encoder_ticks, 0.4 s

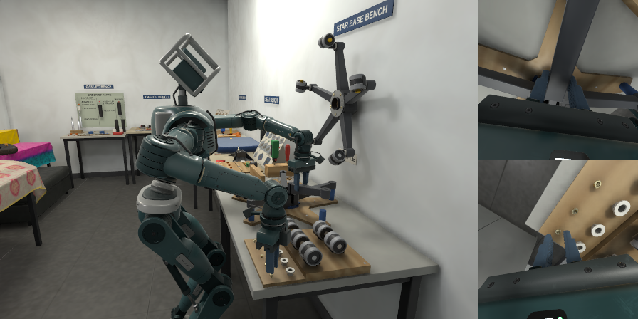R joints 81 107 -103 111 -95 68 -137, 259 -531 39, 1 0 -100, 62 78 1, 20. L joints 96 -17 -109 47 -72 79 171, 500 -128 115, 0 0 -100, -94 -34 0, 33. Torso joints 344. Base. Camera 53 -1190 500, 17 96 -23, 99 -17 0
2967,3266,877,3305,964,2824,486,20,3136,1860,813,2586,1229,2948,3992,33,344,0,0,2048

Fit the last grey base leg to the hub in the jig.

2967,3267,876,3305,965,2823,485,20,3137,1887,814,2626,1226,2929,3998,1,344,0,0,2048
